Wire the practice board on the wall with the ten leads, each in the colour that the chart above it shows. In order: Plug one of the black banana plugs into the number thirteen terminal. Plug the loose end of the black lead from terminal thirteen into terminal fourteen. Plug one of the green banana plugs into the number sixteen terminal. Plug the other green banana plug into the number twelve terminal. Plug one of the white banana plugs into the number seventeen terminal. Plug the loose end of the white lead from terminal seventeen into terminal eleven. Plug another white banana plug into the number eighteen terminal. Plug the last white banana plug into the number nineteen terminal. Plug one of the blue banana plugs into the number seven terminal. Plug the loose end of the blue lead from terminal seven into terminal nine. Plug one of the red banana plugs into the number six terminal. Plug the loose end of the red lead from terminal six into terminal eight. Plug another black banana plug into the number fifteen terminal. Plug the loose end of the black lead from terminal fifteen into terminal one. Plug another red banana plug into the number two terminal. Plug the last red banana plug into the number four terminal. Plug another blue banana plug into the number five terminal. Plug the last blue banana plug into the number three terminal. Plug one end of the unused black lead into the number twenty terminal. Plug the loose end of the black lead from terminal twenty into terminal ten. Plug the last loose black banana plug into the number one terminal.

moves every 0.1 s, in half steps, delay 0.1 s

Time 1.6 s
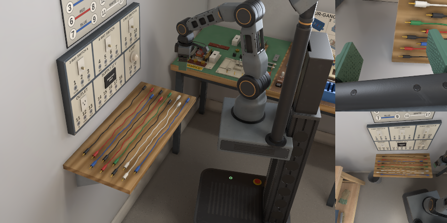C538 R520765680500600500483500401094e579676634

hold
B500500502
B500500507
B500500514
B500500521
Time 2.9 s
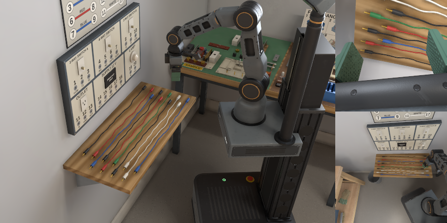C538 R508765655500600500509500400094e577676627

B500500569
B500500573
R499500498 B500500576
B500500579
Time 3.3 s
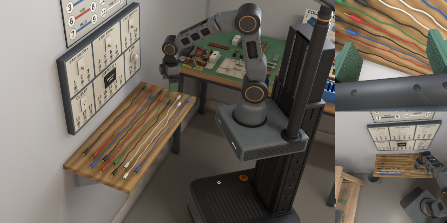C538 R503765633500600500530500405094e576676620

B500500581
B500500583
B500500584
B500500585
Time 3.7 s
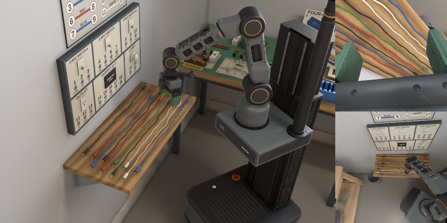C538 R503765606500600500553500415094e577676612

B500500585
B500500584
B500500582
B500500581
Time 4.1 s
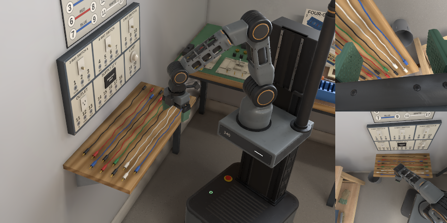C538 R510765579500600500573500432094e581676604

B500500579
B500500576
B500500573
B500500569
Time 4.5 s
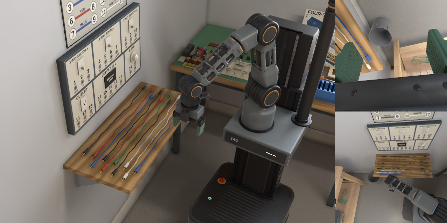C538 R523765557500600500587500451094e585676598

B500500565
B500500560
B500500555
R498500501 B500500550
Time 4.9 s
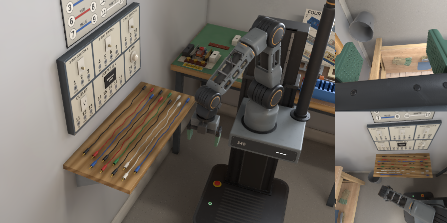C538 R536765542500600500595500469094e590676594

B500500544
B500500538
B500500532
B500500526
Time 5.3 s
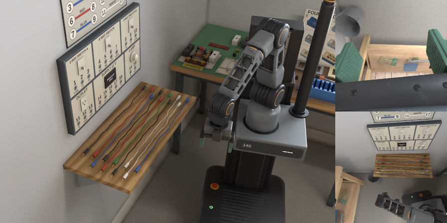C538 R547765533500600500598500481094e594676592

B500500519
B500500512
R499500502 B500500506
B506500501
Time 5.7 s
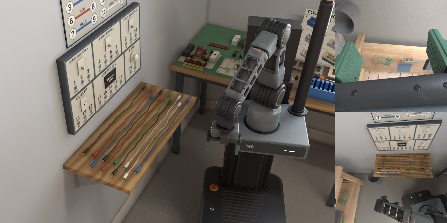C538 R552765530500600500599500486094e596676591

B518500500
B533500499
B546500499
B553500499
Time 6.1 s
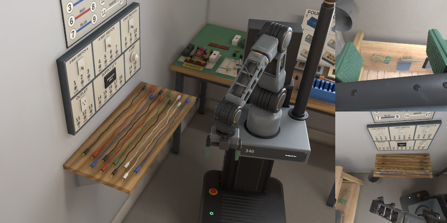C538 R550765521500600500599500486094e595676583

B554500500
B549500500
B539500500
B525500500
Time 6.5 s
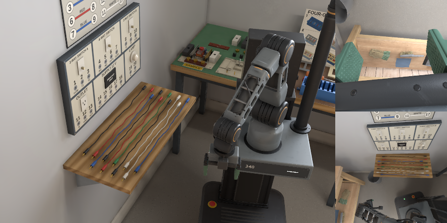C538 R547765498500600500599500486094e592676561

hold
hold
R497498505499498502460 B500500500
R476500513498494507460
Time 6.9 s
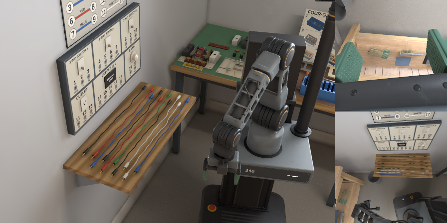C538 R546765494500600500599500486094e591676554

R455500525497488513460
R436496538496482522500
R425496543497478526500
R419498547499476527460
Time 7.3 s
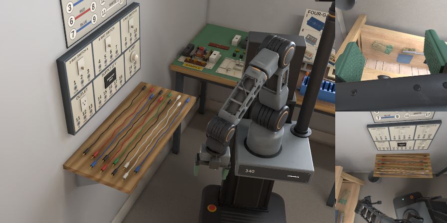C538 R535765500488599497599512497082e591675557

R419496547501476527468
R419496547503476526500
R419496547505476528500
R422496548507476527500
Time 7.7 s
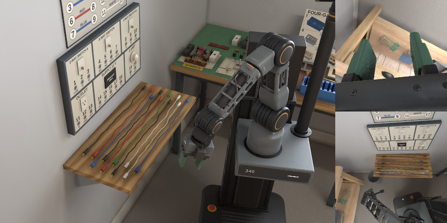C538 R518764511470595494594531515047e590675560

R424496547509476525500
R423496546511474524500
R423496546513474524500
R425494545514476523500
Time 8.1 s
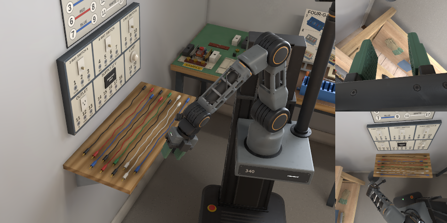C538 R501763521454589493582545535046e587675560

R425494543514476523500
R427496543516476522500
R428496542516476522500
R430496542518476522500
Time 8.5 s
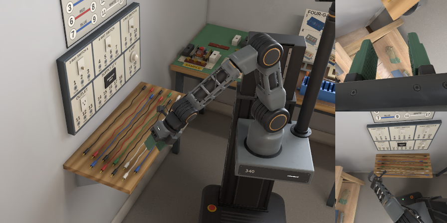C538 R485762531442581493566552554046e581677560

R430496542518476520500
R430494542518476520500
R432494541518476520500
R434494541520476520500
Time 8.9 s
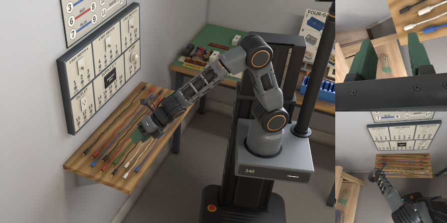C538 R470761540432572492547552572046e574679561

R434494541520478520500
R436494538520478520500
R441494535519478518500
R463496523511488511500
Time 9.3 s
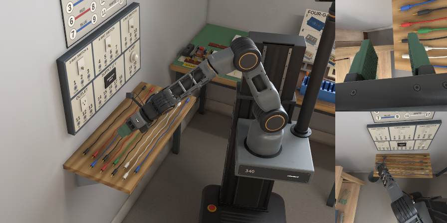C538 R456761548423564490526545586046e565683563

hold
hold
hold
R500498500500500500500
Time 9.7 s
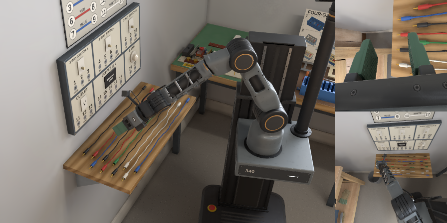C538 R453760550422561489521543588046e563684564

R500498500
R493498506503496503500
R481498515508490508500
R469498523514486513500
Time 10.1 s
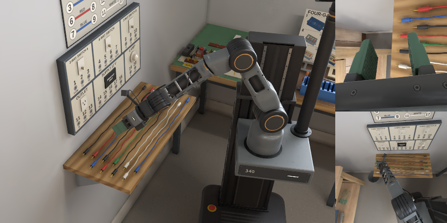C538 R452760551421560488519542589046e562684564

R460498527517482516500
R456502530519480516500
R457506532521478515500
R460514529521476515500
